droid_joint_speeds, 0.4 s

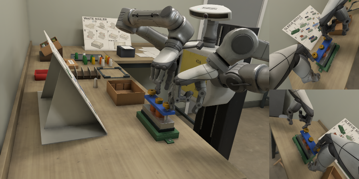R joints 114 17 -66 90 -103 84 -106, 449 238 113, 1 0 -100, 90 45 1, 29, tips 13 19 134, 17 80 135, 7 47 81, -11 43 71. L joints -27 104 51 126 111 -63 8, 472 399 114, 0 0 -100, -84 55 -1, 30, tips 13 -19 134, 14 -83 135, 7 -47 80, -11 -44 72. Torso joints 495. Base. Camera 883 891 388, -41 -84 -35, -91 41 8

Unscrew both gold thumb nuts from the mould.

[-0.07, 0.12, -0.02, 0.02, 0.00, -0.04, -0.12, 0.73, 0.000, 0.000, 0.000, -0.002, 0.002, 0.000, 0.000, 0.000, 0.000, 0.000, 0.000, 0.000, 0.03, 0.06, -0.01, 0.14, -0.05, 0.08, 0.20, 0.72, 0.000, 0.000, 0.000, 0.002, -0.001, -0.001, 0.000, 0.000, 0.000, 0.000, 0.000, 0.000, 0.000, 0.000, 0.000, 0.000]
